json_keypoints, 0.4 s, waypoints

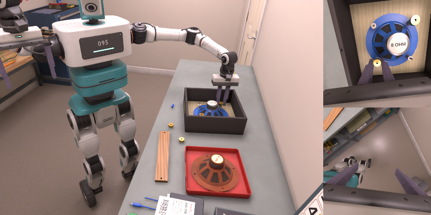R 297 -325 360, 0 0 -100, 0 -100 0, 128. L 463 506 55, 0 0 -100, -58 -82 0, 25. Base. Camera 1121 -373 717, -67 49 -55, 58 82 2
{"right": {"points": [297.3, -325.4, 480.5, 297.5, -251.4, 360.5, 297.2, -399.4, 360.5]}, "left": {"points": [462.8, 506.1, 174.9, 450.3, 488.2, 54.8, 476.1, 524.8, 55.0]}, "base": [0.0, 0.0, 0.000]}

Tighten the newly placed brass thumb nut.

{"left": {"points": [462.7, 506.6, 175.1, 447.2, 501.5, 55.0, 479.2, 511.9, 55.1]}, "base": [0.1, 0.0, 0.000]}
